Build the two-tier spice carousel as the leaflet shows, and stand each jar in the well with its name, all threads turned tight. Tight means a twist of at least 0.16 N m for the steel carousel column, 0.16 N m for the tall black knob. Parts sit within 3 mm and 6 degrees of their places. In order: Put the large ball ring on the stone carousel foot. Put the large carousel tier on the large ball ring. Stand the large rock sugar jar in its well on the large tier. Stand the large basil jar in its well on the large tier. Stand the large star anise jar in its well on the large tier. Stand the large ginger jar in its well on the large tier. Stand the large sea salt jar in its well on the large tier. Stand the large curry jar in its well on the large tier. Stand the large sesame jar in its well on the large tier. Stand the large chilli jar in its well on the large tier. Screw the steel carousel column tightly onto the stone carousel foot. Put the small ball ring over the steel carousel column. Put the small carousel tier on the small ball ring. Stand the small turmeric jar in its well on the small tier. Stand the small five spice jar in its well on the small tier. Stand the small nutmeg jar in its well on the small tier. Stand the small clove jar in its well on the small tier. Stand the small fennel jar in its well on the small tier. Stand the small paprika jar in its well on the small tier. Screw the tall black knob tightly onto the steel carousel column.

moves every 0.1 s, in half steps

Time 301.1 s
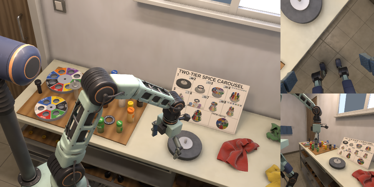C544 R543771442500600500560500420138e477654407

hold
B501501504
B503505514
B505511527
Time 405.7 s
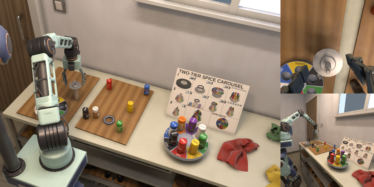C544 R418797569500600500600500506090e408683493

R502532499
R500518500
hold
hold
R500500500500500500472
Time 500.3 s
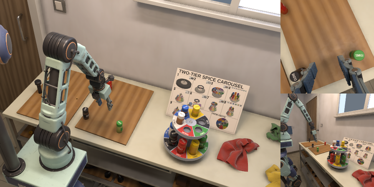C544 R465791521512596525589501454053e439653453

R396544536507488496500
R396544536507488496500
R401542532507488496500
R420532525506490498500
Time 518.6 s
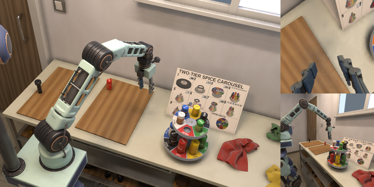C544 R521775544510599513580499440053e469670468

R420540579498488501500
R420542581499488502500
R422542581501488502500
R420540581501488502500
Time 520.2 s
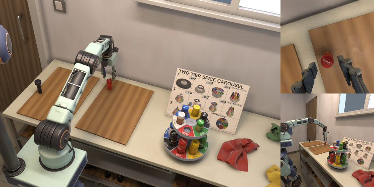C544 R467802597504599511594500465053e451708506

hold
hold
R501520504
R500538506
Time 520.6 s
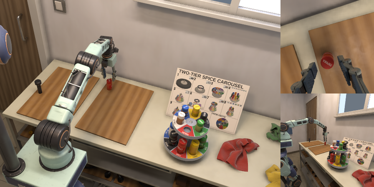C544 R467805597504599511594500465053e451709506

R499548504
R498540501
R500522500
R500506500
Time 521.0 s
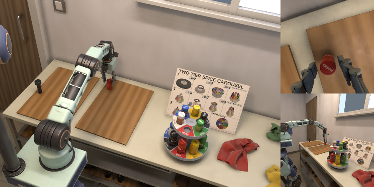C544 R467812597504599511594500465053e451714508

hold
R500500500500500500472
hold
hold
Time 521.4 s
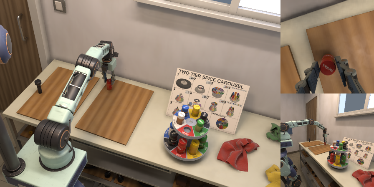C544 R467812597504599511594500465034e451714508

hold
hold
hold
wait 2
R510480489
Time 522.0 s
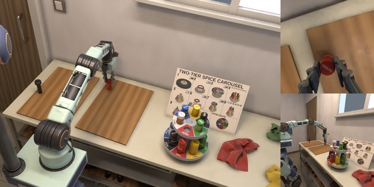C544 R467812597504599511594500465033e451714508

R522460475
R543448451
R562448428500502500500
R573446417e548416438
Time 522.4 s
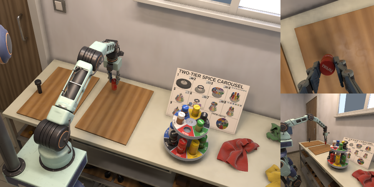C544 R478801585505599512593500464033e456698500

R573446417499502502500
R572448419
R573448417498502501500
R574448414
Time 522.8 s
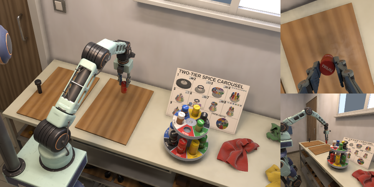C544 R494789567504599512593501463033e465683485

R573448417498502501500
R570448421
R574448418498502501500
R573448417498502501500
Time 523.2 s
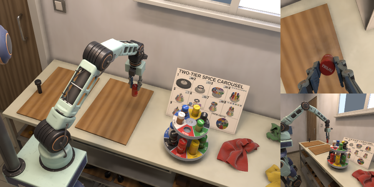C544 R510778549504599512592501462033e469673471

R571450417498502501500
R571448417
R572448419498502501500
R573448417
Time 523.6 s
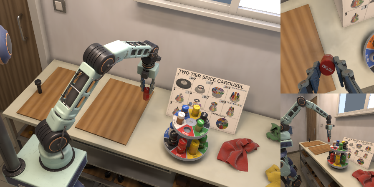C544 R524768533504599511592501461033e472667459

R573448417498502501500
R570450419
R572448419499502498500
R573448417
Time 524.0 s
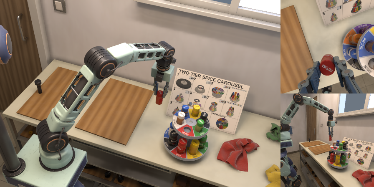C544 R542755513504599511592500460033e474665450

R575448416500502500500
R575450416
R573450417498502501500
R571448417498504499500
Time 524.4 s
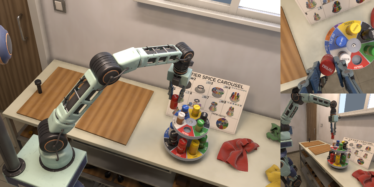C544 R556745497504599511591501459033e479666444

R574454418
R573482417500502500500
R567518424
R545562451e531522477
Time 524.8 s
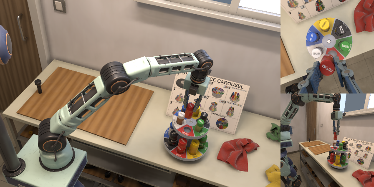C544 R574743477504599511590501457033e488672439

R520592480e519512485
R505584497e509508494
R498560501
R498530501
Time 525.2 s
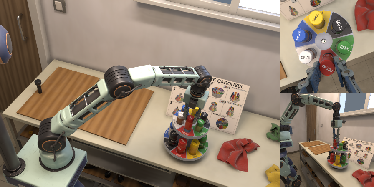C544 R575759476504599511590501457033e491675437

hold
R498500501
hold
R500502500
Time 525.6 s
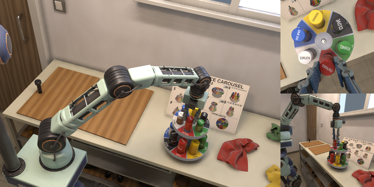C544 R575760476504599511590501457033e491675437

R500514500
R500526500
R500530500
R500526500
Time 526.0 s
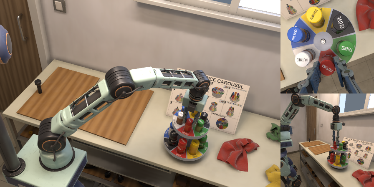C544 R575765476504599511590501457033e492676437

R498518501
R500506500
hold
hold
R500502500500502500513
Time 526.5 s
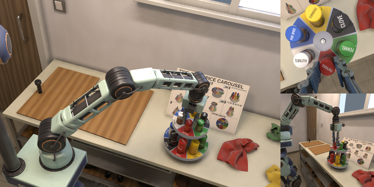C544 R575766476504599511590501457033e492676437

hold
hold
hold
hold
hold
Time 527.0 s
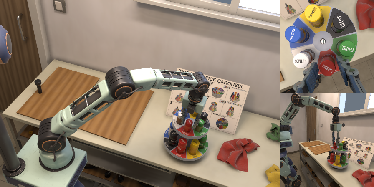C544 R575767476504599511590501457046e492676437

R500486500
R498460501
R480442509500496500514
R447440526500492500500
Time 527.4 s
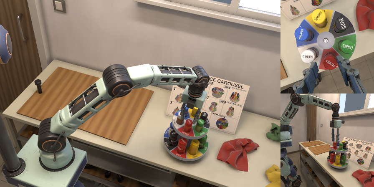C544 R572758477504599511591501458051e490674437

R418460542498490501500
R399492549498488501500
R394518553498486501500
R394522553498486501500
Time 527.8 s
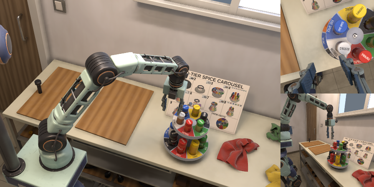C544 R549757488504599510594499467060e476663438

R390522554498484501500
R392520553498484501500
R392520553499486502500
R394520553499486502500
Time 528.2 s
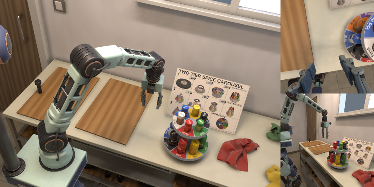C544 R528761499503600509597499477060e464656440

R394522553498486501500
R392522551498486501500
R392522553499486502500
R394520553499486502500
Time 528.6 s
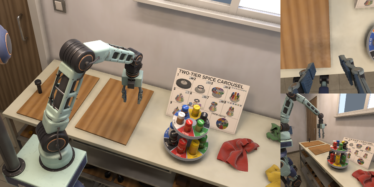C544 R501766511502600508599499489060e456654443

R392522553499486502500e483498515
R392522553498486501500e488500518
R394522553498486501500
R394520553498486501500
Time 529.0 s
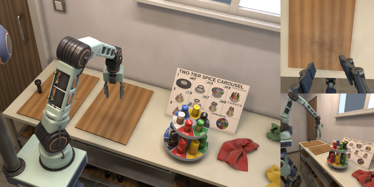C544 R481770522502600506600498498060e452654448

R392522553499484502500
R392522553501484502500
R392522553500486500500
R394520553498486501500
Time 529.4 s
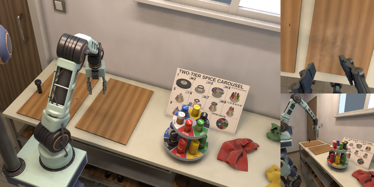C544 R453776534501600505599498511060e449656457

R391522556499486502500
R395520555501486502500
R392520551500486500500
R393520551500486500500
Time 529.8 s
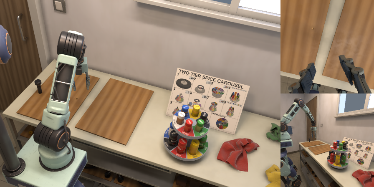C544 R429781546501600503598499522060e444661470

R392522553501486502500
R392522553499486502500
R392522553500486500500
R392522553500486500500e461552562
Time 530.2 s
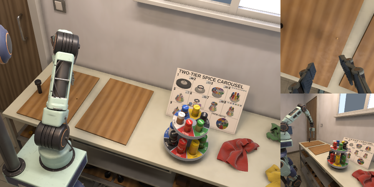C544 R408785556500600502595499531060e436670484

R394522553500486500500
R395522555501486502500
R390522554501484502500
R392522553500486500500
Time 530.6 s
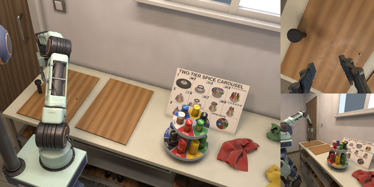C544 R384790568500600500591500541060e425685497

R394520553500486500500
R395520550501486502500
R414526541501488502500
R443534527
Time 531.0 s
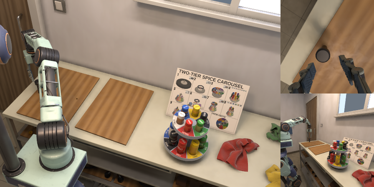C544 R361796579500600498586501551060e407705506

R475528515502496501500
R493512506
hold
R501500502
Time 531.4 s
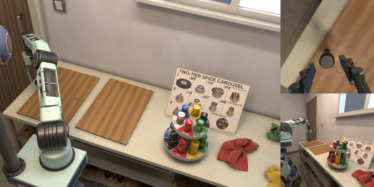C544 R359798580499600499586501552060e404709507

hold
hold
R498516501
R498532501
